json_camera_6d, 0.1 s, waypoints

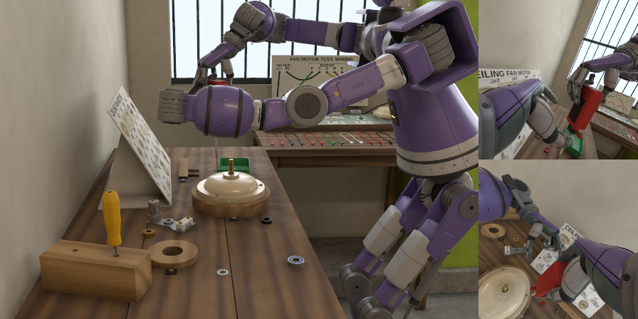R -66 -177 1342, 0 96 27, -95 9 -31, 40, tips 13 12 124, 22 64 126, 6 70 126, -10 43 55. L -104 -124 1304, 53 27 81, 67 46 -59, 49, tips 15 -3 124, 15 -91 125, 6 -43 74, -10 -40 66. Base. Camera 509, 1 -96 -29
{"right": {"position": [-0.066, -0.177, 1.342], "rotation": [0.323, 0.258, -0.911, -0.947, 0.090, -0.310], "gripper": 0.040, "thumb": [0.013, 0.012, 0.124], "index": [0.022, 0.064, 0.126], "middle": [0.006, 0.070, 0.126], "ring": [-0.010, 0.043, 0.055]}, "left": {"position": [-0.104, -0.124, 1.304], "rotation": [0.525, -0.849, -0.065, 0.667, 0.457, -0.588], "gripper": 0.049, "thumb": [0.015, -0.003, 0.124], "index": [0.015, -0.091, 0.125], "middle": [0.006, -0.043, 0.074], "ring": [-0.010, -0.040, 0.066]}, "base": [0.000, 0.000, 0.000]}

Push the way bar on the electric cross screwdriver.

{"right": {"position": [-0.066, -0.178, 1.341], "rotation": [0.324, 0.255, -0.911, -0.946, 0.084, -0.313], "gripper": 0.024, "thumb": [0.017, 0.056, 0.110], "index": [0.020, 0.040, 0.116], "middle": [0.005, 0.049, 0.118], "ring": [-0.010, 0.043, 0.055]}, "left": {"position": [-0.084, -0.120, 1.326], "rotation": [0.527, -0.848, -0.056, 0.669, 0.455, -0.587], "gripper": 0.050, "thumb": [0.015, -0.003, 0.124], "index": [0.015, -0.090, 0.125], "middle": [0.006, -0.043, 0.072], "ring": [-0.010, -0.040, 0.065]}, "base": [0.000, 0.000, 0.000]}
